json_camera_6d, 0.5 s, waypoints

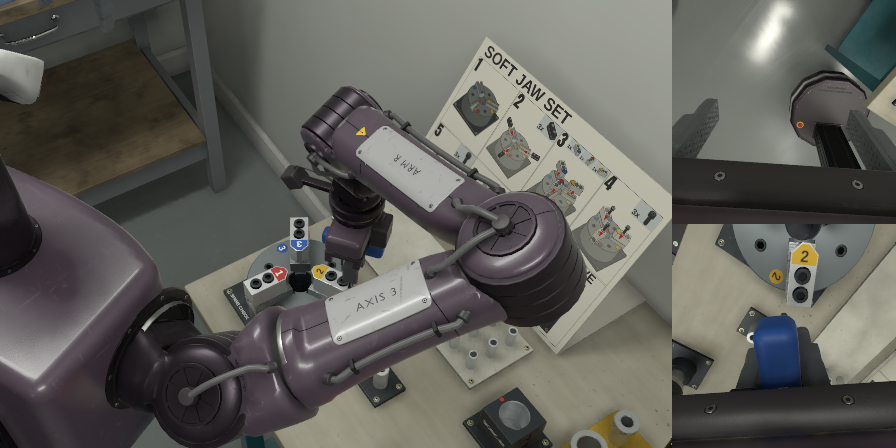R 24 58 1134, -1 63 78, 33 -73 60, 19. L -387 -317 1230, -1 63 77, 86 40 -32, 110. Base. Camera 1973, 1 -63 -78
{"right": {"position": [0.024, 0.058, 1.134], "rotation": [-0.945, -0.261, 0.197, 0.327, -0.732, 0.598], "gripper": 0.019}, "left": {"position": [-0.387, -0.317, 1.230], "rotation": [0.510, -0.663, 0.548, 0.860, 0.401, -0.315], "gripper": 0.110}, "base": [0.000, 0.000, 0.000]}

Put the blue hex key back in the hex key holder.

{"right": {"position": [0.043, 0.106, 1.140], "rotation": [-0.707, 0.545, -0.451, -0.707, -0.552, 0.441], "gripper": 0.000}, "left": {"position": [-0.387, -0.317, 1.230], "rotation": [0.510, -0.663, 0.549, 0.860, 0.401, -0.315], "gripper": 0.110}, "base": [0.000, 0.000, 0.000]}
